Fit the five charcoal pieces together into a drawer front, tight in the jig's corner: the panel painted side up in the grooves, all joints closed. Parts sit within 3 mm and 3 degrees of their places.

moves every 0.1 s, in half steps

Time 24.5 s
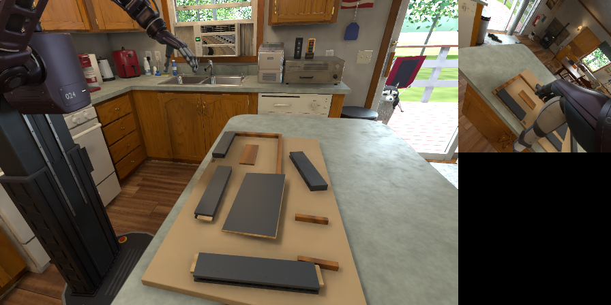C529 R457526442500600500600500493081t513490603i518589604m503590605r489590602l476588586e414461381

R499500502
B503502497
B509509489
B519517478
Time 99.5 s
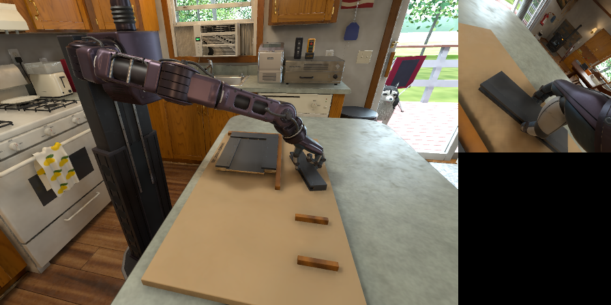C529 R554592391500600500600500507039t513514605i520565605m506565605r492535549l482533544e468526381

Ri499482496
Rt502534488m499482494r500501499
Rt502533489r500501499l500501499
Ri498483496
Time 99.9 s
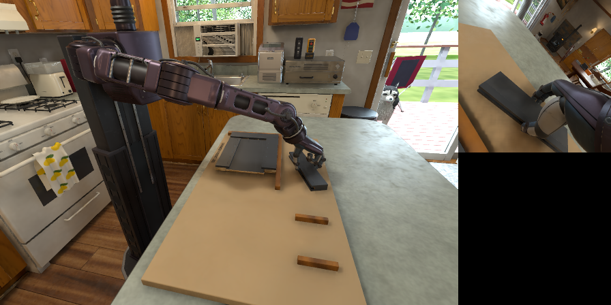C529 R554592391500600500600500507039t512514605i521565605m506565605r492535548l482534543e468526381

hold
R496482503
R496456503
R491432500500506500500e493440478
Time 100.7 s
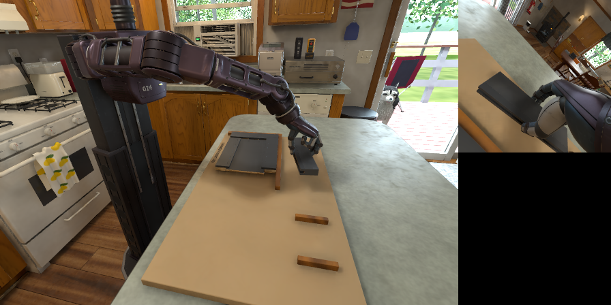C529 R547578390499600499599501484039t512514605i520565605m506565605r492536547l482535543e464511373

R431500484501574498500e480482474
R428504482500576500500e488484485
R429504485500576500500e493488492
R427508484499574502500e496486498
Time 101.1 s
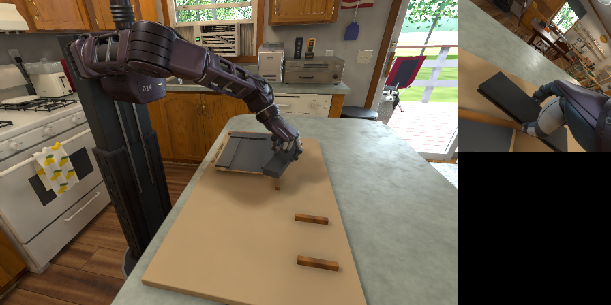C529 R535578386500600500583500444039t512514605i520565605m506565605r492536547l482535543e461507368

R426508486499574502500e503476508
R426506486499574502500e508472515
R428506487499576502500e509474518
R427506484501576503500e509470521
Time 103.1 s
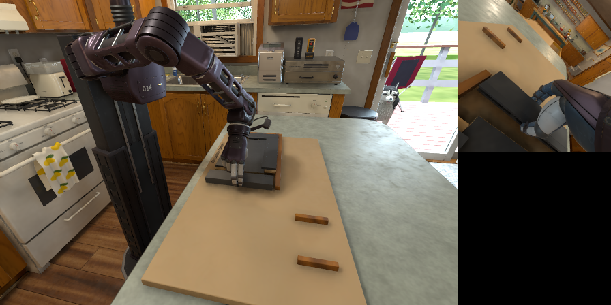C529 R503592378500600500477500403039t513513605i520565605m506565605r492536547l482535543e465503376

R516506499t503526493i499488498m499487496
Rt501509499i500496500m500496499
Rt500499500i500501500m500501500
Rt501497500i500503500m501503500
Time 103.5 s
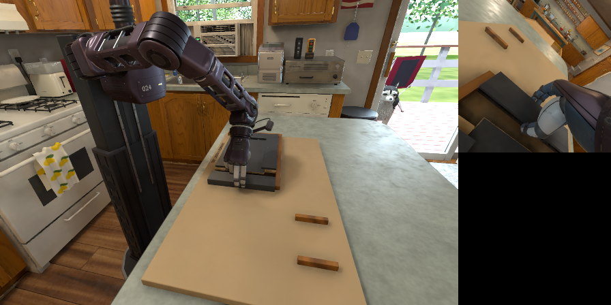C529 R504592377500600500477500403041t512512605i520566605m506566605r492536547l482535543e466504376

Rt501495500i500505500m500505500
Rt501491500i500509500m500509500r500500503l500499503
Rt500494500i500506500m499505500r500499503
R499498502t500498500i500501500m499502500r500498506l501498505
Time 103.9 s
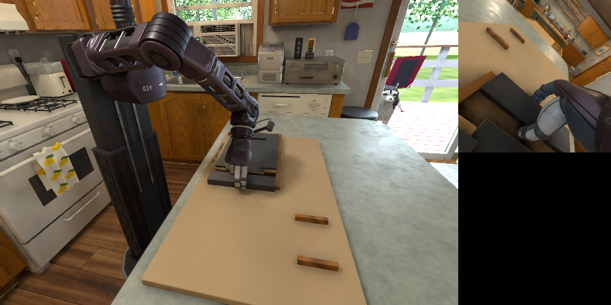C529 R505592377500600500477500403057t513505605i520574605m506574605r492535549l481534545e466504377

Rm499499500r500499503l500500503
Rt500502500r500500503l500500503
Rm500499500r500500502
hold
Rr500500502l501500501
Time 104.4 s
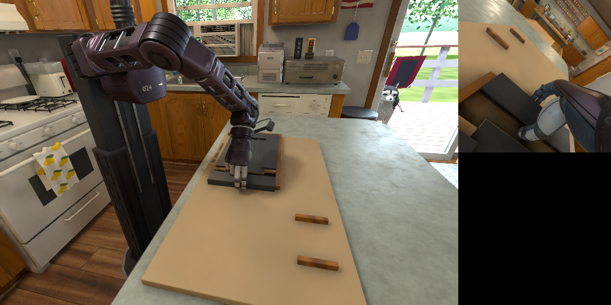C529 R505592377500600500477500403054t513506605i520572605m505572605r492534554l482534549e466504376

Rr500500502l501499501
R496496503507500499500
R491492500521500495500
R488486498531500492500
R486484497537500490500e455478444
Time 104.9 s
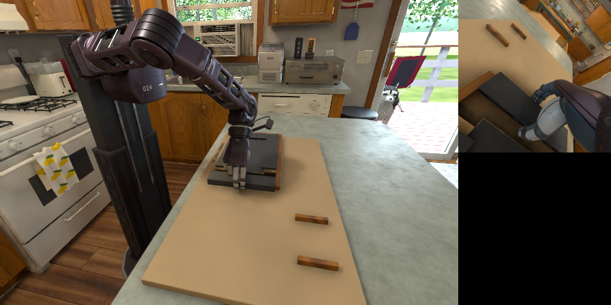C529 R504592377502600509477509403053t513506605i520572605m505572605r492534556l482533550e462503371

R490488506529498493500e466484462
R500492521516498495500
R510496532
R514498537502500501500
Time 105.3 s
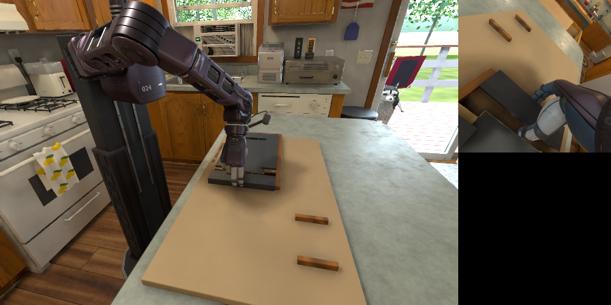C529 R504590380506597525479526406054t513506605i520572605m505572605r492534556l482533550e458501367

R513500536
R511500535
R510498532
R508498527
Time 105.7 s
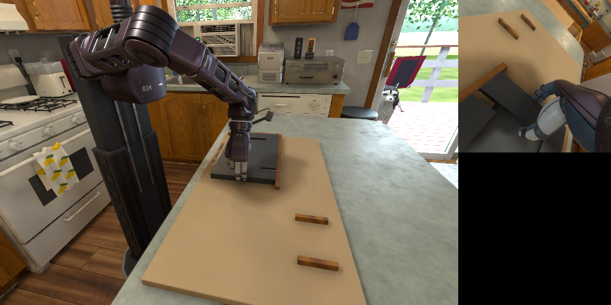C529 R506590386505597525479526406054t513506605i520573605m505573605r492534556l482533550e461502370

R508500524
R507500522m500498500
R506500519i499498500
R503498511
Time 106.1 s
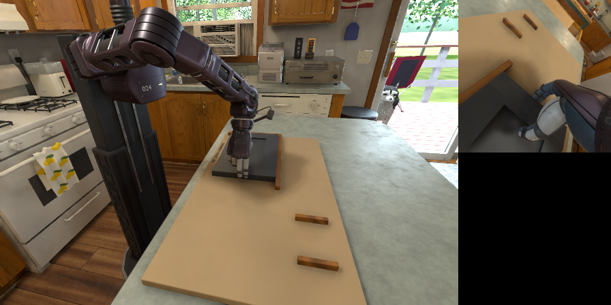C529 R507590390505597525479526406055t513506605i520574605m505574605r492534556l482533550e463503373

Rm500496500
Ri500495500m500495500
Ri500494500m501494500
hold
R500500496i500493500m501493499
R498496487m500493499
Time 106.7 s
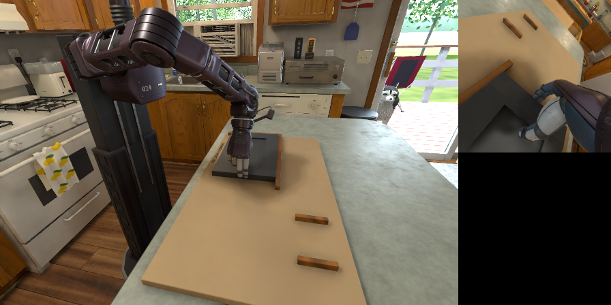C529 R507590390505597525479526406056t513506605i520574605m506575606r492534556l482533550e463503373

R499480486i500494500
R496458491499498497500t500494500i500503500m500503500
R488438489499490497500t500492500i500510501m500510501e474448484
R479428484500480500500i500511500m500511501
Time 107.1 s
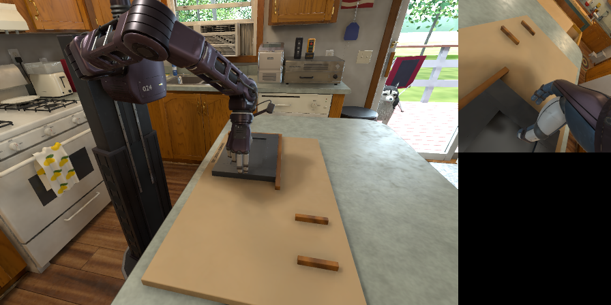C529 R507585387506597525480526406054t513504605i520571605m506571605r492534556l482533550e460497370

R471430478500470500500i500508500m500508500
R464438474500464500500
R460442472500462500500
R460444472499462502500
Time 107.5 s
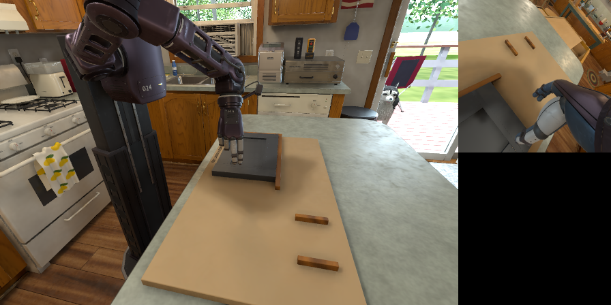C529 R501572382501596526500526403070t513498605i520581606m506581605r492534556l482533550e449487363

R464446474499464502500
R466450478499466502500
R473458483500474500500
R480470487500480500500
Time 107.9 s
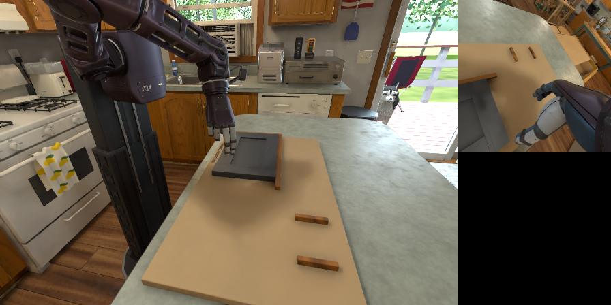C529 R493560376494597525525526407070t513498605i520581606m506581605r492534556l482533550e437482356

R489486494
hold
hold
hold
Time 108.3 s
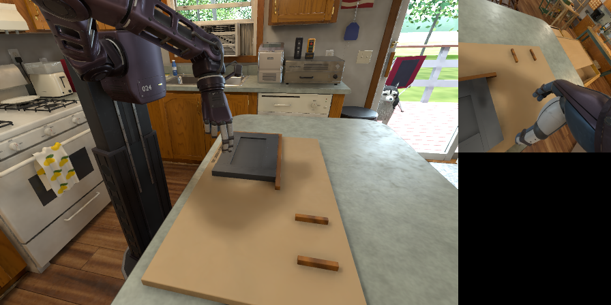C529 R492559375493597525529526408070t513498605i520581606m506581605r492534556l482533550e435481355

hold
hold
hold
hold
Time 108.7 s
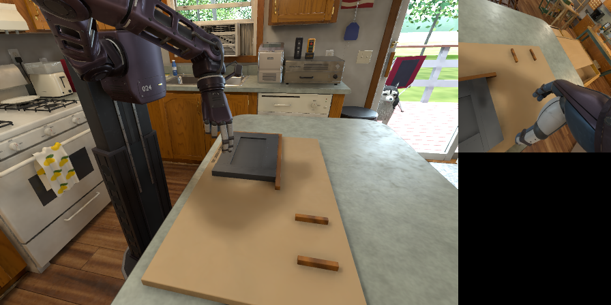C529 R492559375493597525529526408070t513498605i520581606m506581605r492534556l482533550e435481355

hold
hold
hold
hold
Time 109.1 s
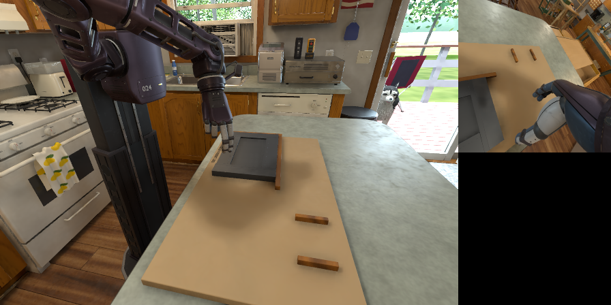C529 R492559375493597525529526408070t513498605i520581606m506581605r492534556l482533550e435481355

done
